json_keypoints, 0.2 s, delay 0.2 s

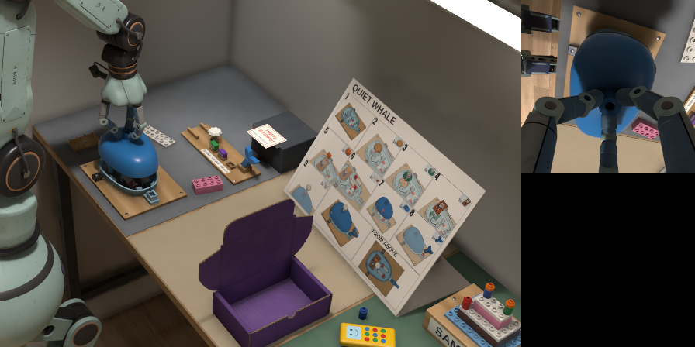R 264 90 127, 0 -1 -100, 97 -25 0, 17, tips 0 -14 146, 15 9 146, -15 10 146. Base. Camera -413 -1255 1204, 49 62 -62, 81 -58 6
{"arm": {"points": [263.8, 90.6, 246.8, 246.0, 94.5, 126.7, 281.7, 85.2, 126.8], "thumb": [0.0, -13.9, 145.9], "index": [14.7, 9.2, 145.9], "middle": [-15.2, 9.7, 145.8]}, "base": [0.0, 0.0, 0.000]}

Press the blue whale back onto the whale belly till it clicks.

{"arm": {"points": [262.9, 89.8, 240.6, 252.5, 93.1, 120.6, 273.9, 87.5, 120.7], "thumb": [0.0, 6.0, 134.0], "index": [-10.1, -5.6, 129.0], "middle": [9.5, -5.1, 128.8]}}
